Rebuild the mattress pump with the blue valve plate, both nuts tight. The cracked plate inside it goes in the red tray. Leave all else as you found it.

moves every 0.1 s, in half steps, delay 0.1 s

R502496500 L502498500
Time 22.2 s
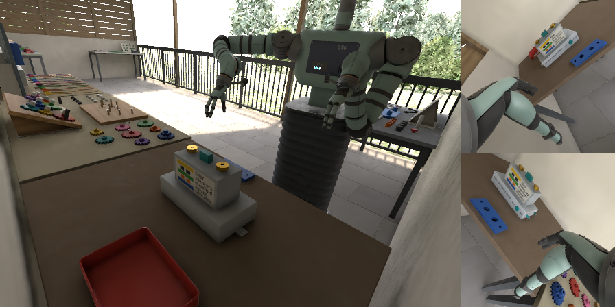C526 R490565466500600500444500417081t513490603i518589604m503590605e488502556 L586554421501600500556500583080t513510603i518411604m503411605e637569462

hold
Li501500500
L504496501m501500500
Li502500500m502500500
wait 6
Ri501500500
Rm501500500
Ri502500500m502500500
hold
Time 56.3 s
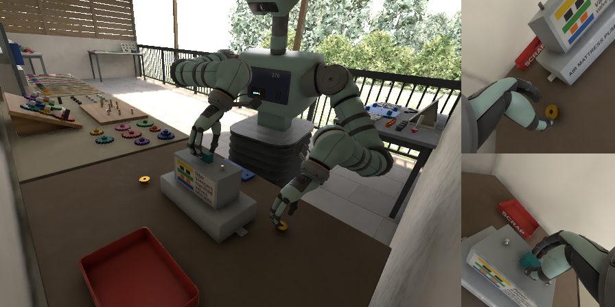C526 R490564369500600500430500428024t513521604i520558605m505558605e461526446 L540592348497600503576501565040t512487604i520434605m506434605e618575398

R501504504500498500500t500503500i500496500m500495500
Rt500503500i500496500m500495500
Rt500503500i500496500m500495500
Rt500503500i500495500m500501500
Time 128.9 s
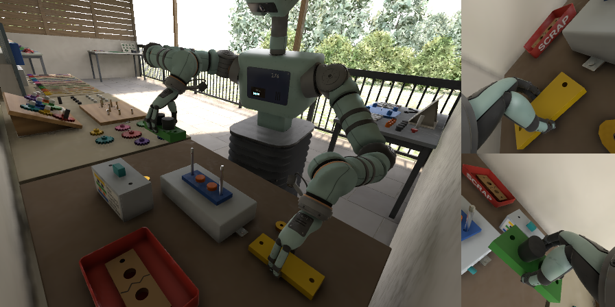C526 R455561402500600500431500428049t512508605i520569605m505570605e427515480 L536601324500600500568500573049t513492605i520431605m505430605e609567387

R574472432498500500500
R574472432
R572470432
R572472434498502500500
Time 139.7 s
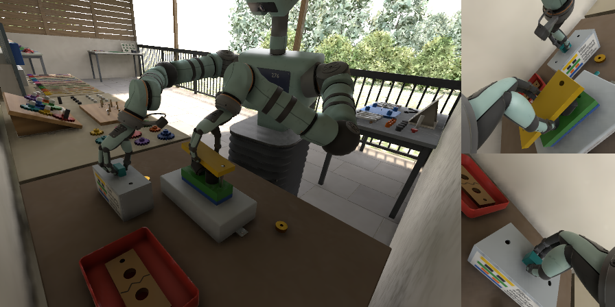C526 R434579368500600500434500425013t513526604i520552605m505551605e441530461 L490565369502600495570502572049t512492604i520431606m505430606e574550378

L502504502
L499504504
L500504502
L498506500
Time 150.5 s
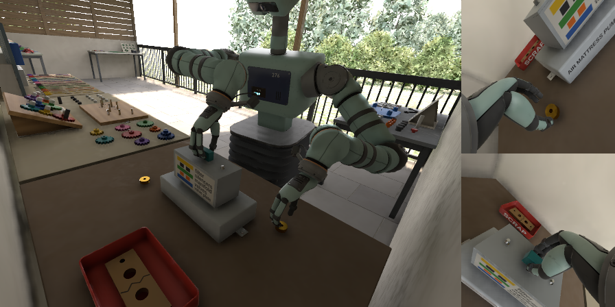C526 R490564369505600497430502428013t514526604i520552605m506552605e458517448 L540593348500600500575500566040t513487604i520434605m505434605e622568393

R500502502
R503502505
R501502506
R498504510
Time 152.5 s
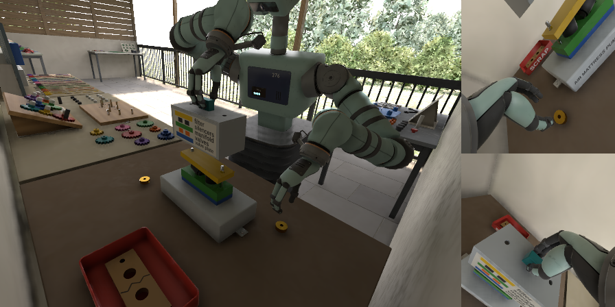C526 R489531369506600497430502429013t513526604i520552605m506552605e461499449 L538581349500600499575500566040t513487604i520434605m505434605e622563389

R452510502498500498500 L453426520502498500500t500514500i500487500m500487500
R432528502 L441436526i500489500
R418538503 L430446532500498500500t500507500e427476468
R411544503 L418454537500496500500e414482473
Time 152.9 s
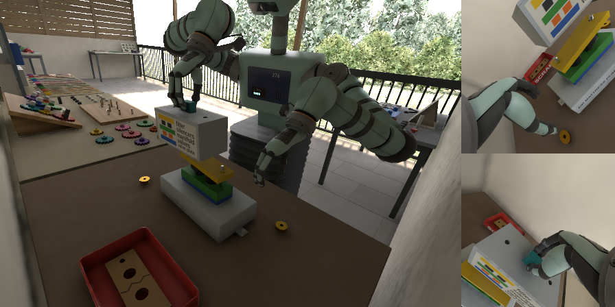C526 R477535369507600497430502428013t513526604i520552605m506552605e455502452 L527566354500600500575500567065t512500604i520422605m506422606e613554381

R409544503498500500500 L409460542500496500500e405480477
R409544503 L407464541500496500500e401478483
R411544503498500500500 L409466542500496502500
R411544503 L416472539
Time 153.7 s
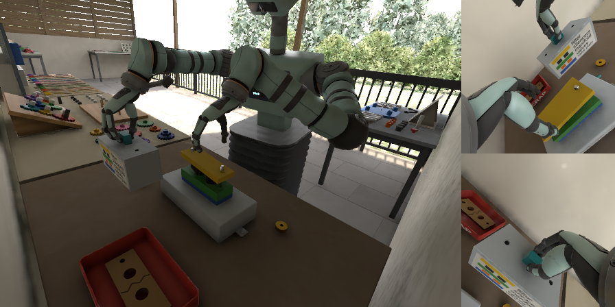C526 R439558368508600496430502428013t513526604i520552605m506552605e440519461 L492557368500600500571500570068t512501604i520421605m506421605e577545375

R475570503 L495532505
R489558504 L500518502500500502500
R497540503 L502504502
R502518502
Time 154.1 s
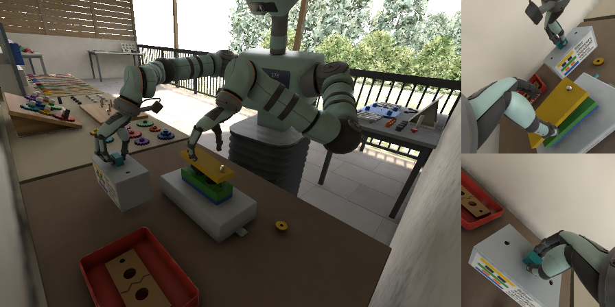C526 R433573368508600495430502428013t513526604i520552605m506552605e439527463 L490563368500600500571500571068t512501604i520421605m506421605e575548377

R502502502
hold
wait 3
R503496503
L504496501
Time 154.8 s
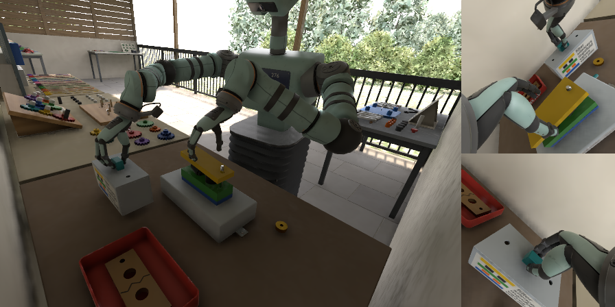C526 R433575368508600495430502428013t513526604i520552605m506552605e439529463 L490563369500600500571500571068t512501604i520421605m506421605e575549377

hold
hold
R502494502
hold
R502502502 L502506502500498500500
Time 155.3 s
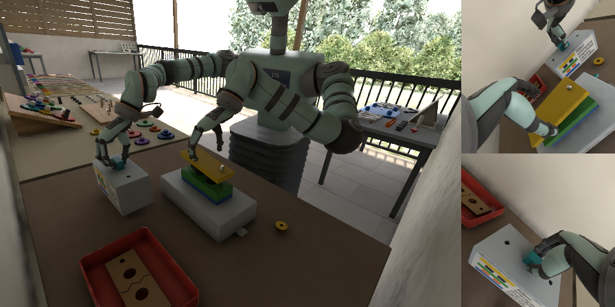C526 R433575368508600495430502428013t513526604i520552605m506552605e440529462 L491563368500600500571500571068t512501604i520421605m506421605e575549377

R503516503502498500500 L500520502500492500500
R502520502t500507498i500496499m499496499 L500530502500490500500t500494500i500505500m500505500
R502512502t500499500i500499500m500499500 L502532502
Ri500501500m500501500 L502522502t500494500i500505500m500505500
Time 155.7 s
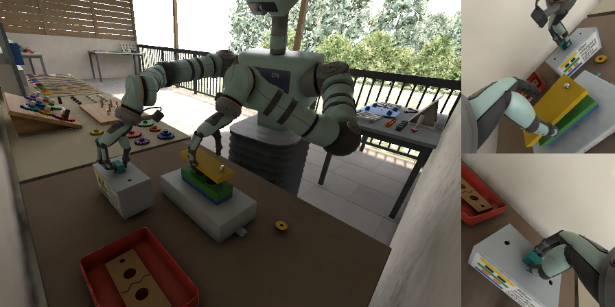C526 R433578368508600496431503428013t513526604i520552605m506552605e440531462 L490567368500600500567500574066t512500604i520421605m506422605e575551378

R503498503t500499500i500502500m500502500 Lt500495500i500505500m500505500
Rt500499500i500503500m500503500 Lt500495500i500505500m500505500
Rt500498500i500503500m500503500 Lt500495500i500505500m500505500
Rt500494500i500506500m500506500 L502498502t501500500i500505500m500500499
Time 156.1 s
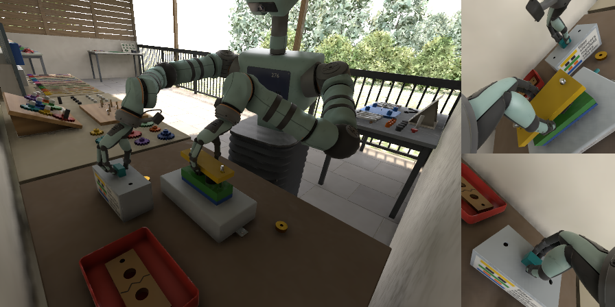C526 R434579368508600496431503428018t513524604i520554605m506554606e440531462 L490570368500600500567500574052t513493604i520428605m505428605e576553379

Rt500495500 Lt500496500i500502500m500502499
Ri500504500 Lt501489500i500504500m500505499
Rm499502500 Lt501482498i499507499m500508499
hold
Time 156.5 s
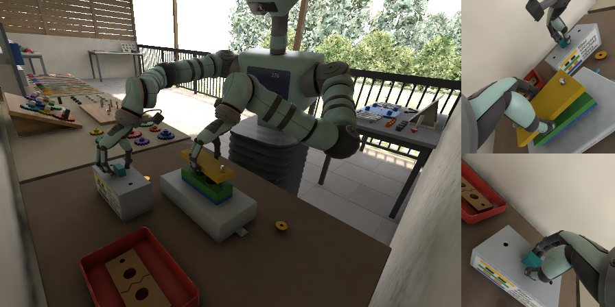C526 R434579368508600496431503428028t513519604i520560605m506560606e440531462 L490570368500600500567500574051t513492604i520430605m506429605e576553379

R502484502 L502484502t501482498i499509500m500509499
R502464502e501478496 L502462502t501483498i500509500e488488497
R501452504 L502444502
R501450504 L502434502
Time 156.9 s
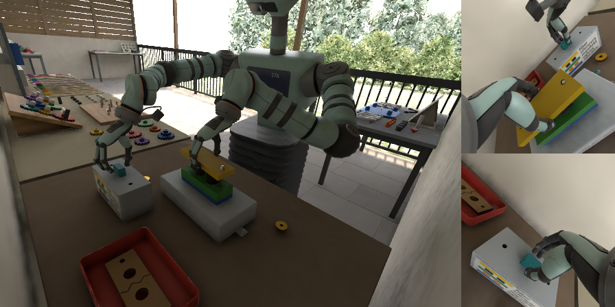C526 R434576368508600496431503428029t513519604i520560605m505561606e440529462 L490567368500600500567500574049t513491604i520430605m506429605e575551378

R502464502 L504442499
R502482502 L510462492
L523482478
L541494464500502500500
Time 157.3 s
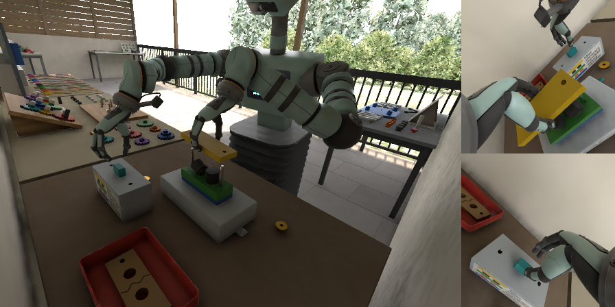C526 R434568368508600496431503428030t513519604i520560605m505561606e439525462 L491556367500600500567500574049t513491604i520430605m506429605e574545376

L556500451
L567504439
L572506434e561518501
L574506432498502500500
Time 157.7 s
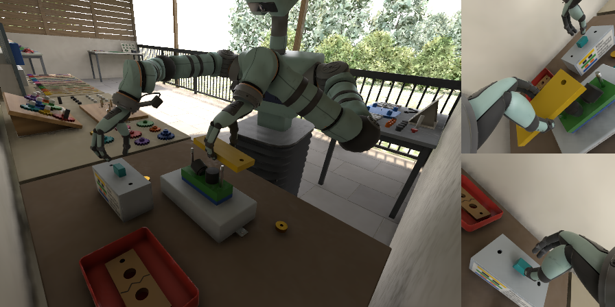C526 R433568368508600496431503428030t513519604i520560605m505561606e439525462 L502556357500600500568500573049t513491604i520430605m506429605e585546375

L574506432
L572504432
L572506434
L569508437500502500500
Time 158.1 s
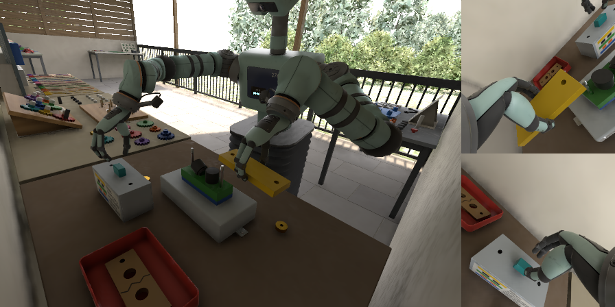C526 R434569368508600496431503428030t513519604i520560605m505561606e439525462 L519558341500600500569500573049t513491604i520430605m506429605e599548375

L564516442e528514510
L554528450
L541544464
L527556477
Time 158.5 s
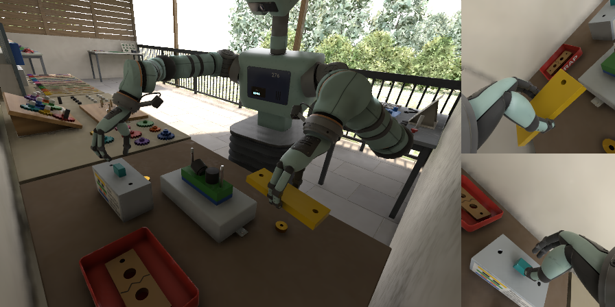C526 R434568368508600496431503428030t513519604i520560605m505561606e439525462 L533563327499600501569500572049t513491604i520430605m506429605e607550378

L515554487
L507544495498500500500
L502528502
hold
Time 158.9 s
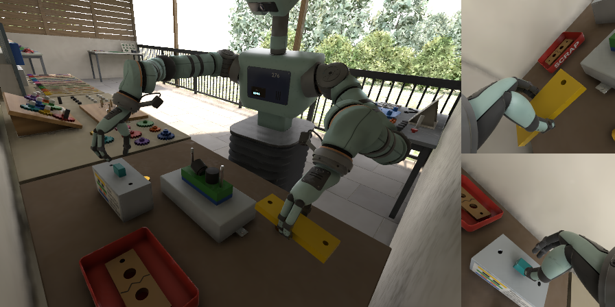C526 R434569368508600496431503428030t513519604i520560605m505561606e439525462 L537575323500600500569500572049t513491604i520430605m506429605e610556381

hold
hold
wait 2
R499498504 L497496503
hold
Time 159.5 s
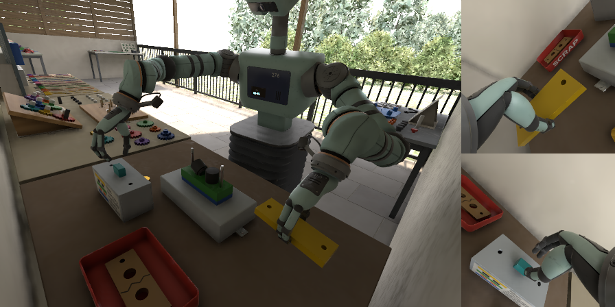C526 R434569368508600496431503428030t513519604i520560605m505561606e439525462 L537577323500600500569500572049t513491604i520430605m506429605e610556381

hold
hold
R523490509495500495500t500494500i500505500m500505500
R546484512486500489500t500489500i500510500m500510500
R566480516480500481500
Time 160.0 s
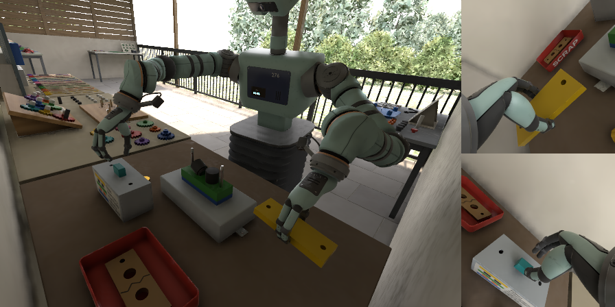C526 R436568368509599495431503428031t513518604i520561605m505562606e439525463 L536577323500600500569500572049t513491604i520430605m506429605e610556381

R582476518476502476500t500494500
R590474520475502474500
R594474520473500474500
R594476520473500474500
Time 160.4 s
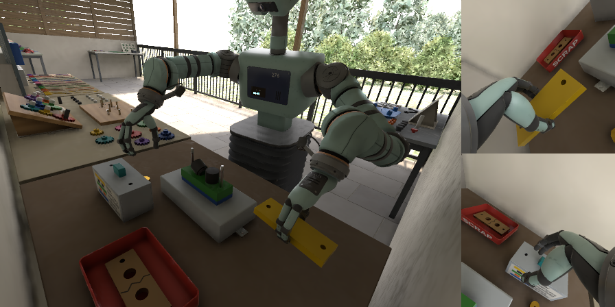C526 R453564371524594478430501428049t513508604i520570605m505571606e434527469 L536577324500600500569500572049t513491604i520430605m506429605e610556381

R592476520473500474500
R586478519477500474500
R574488516480500477500
R557506512483500482500
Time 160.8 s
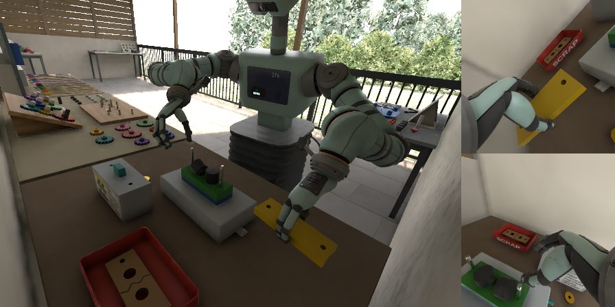C526 R474559374541582460430500428050t513508604i520570605m505571606e433532472 L536577324500600500569500572049t513491604i520430605m506429605e610556381

R541524509488500487500e508536502
R523534505493500494500e508532502
R507534504497500497500e505528503
R503520505 Lt502483498i499509499m499509499
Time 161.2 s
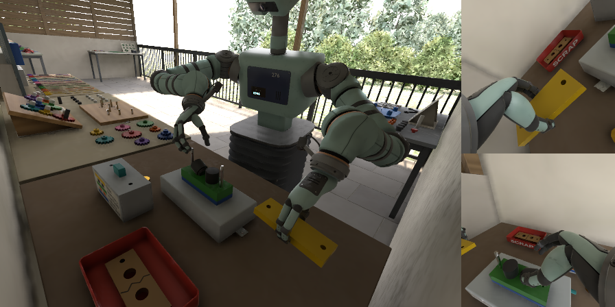C526 R483563375548574452430500429050t513508604i520570605m505571606e434540473 L536577324500600500569500572049t513491604i520430605m506429605e610556381

hold
R500498502
hold
hold
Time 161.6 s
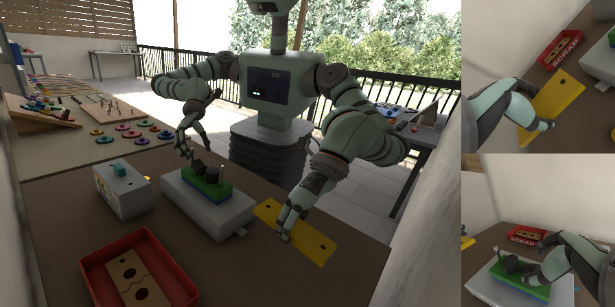C526 R484566376549573452430500429050t513508604i520570605m505571606e434542473 L536577324500600500569500572049t514491605i520430605m505430605e610556381

hold
hold
R499518504
R499540504t500504500i500497500m500497500
R499542504t500506500i500495500m500495500
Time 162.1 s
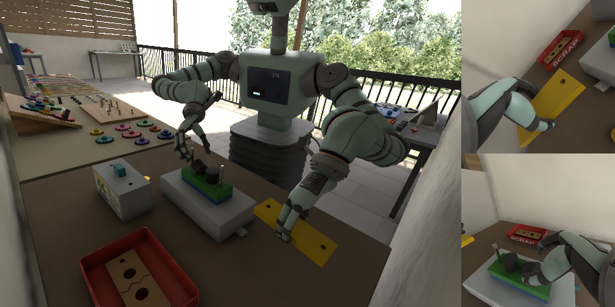C526 R484569376549573452430500429050t513508604i520570605m505571606e434543473 L536577324500600500569500572049t514491605i520430605m505430605e610556381

R499530504i500495500m500495500
R500514502t500505500i500495500m500495500
R500502502t500504500i500495500m500494500
Rt500504500i500495500m500494500 Lt500483498
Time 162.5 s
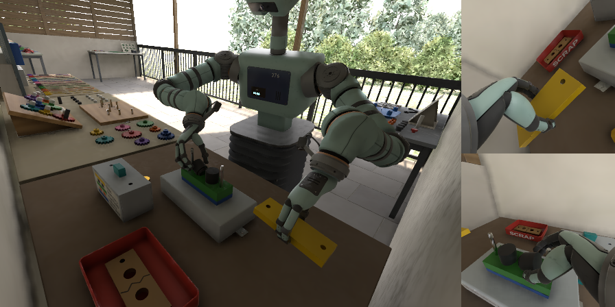C526 R483575375549573452430500429038t513514604i520564605m505565606e436548474 L536577324500600500569500572049t514491605i520430605m505430605e610557381

Rt500504500i500495500m500494500
Rt500504500i500495500m500499500
R500494502t500499500i500499500m500499499
R502482502t500506499i500497499m500496498
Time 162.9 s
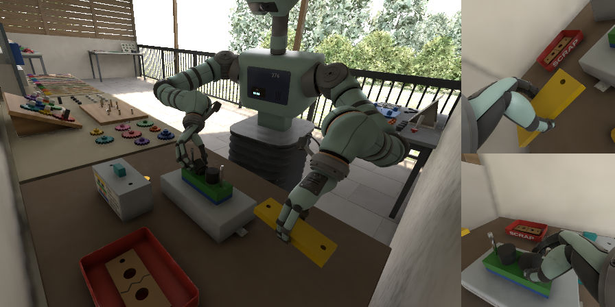C526 R483575375549573452430500429032t513516605i520560606m505561606e436548474 L536577324500600500569500572049t513491605i520430605m505430605e610557381

R501468504t501513498i499495499m500493498
R499464504t502518496i499493498m500492498
R500468502m500492498
R500480502t501517496i499491498m500490497
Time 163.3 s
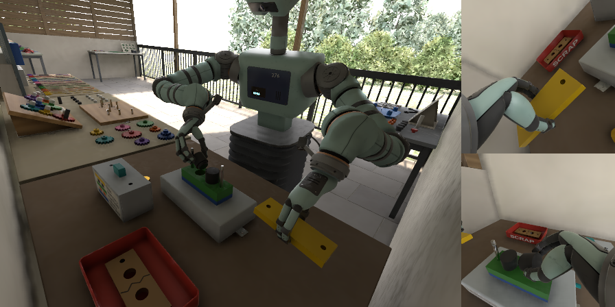C526 R483570376549573452430500429030t513518604i520559605m505560605e435546474 L536577324500600500569500572049t513491605i520430605m505430605e610557381

hold
hold
Lt499483498m500508499
hold
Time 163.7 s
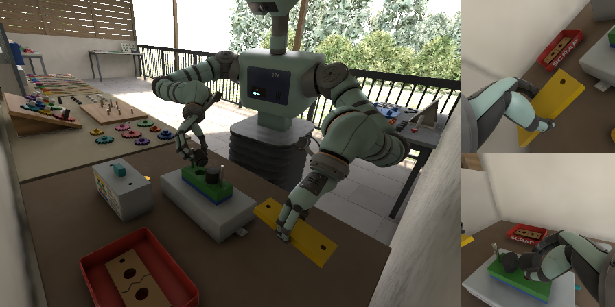C526 R483568375549573452430500429029t513518604i520559605m505560605e435544473 L536577324500600500569500572049t513491605i520430605m505429605e610557381

hold
R502496502507500508500e503482488
R502496500514500513500
R502496498519498518500
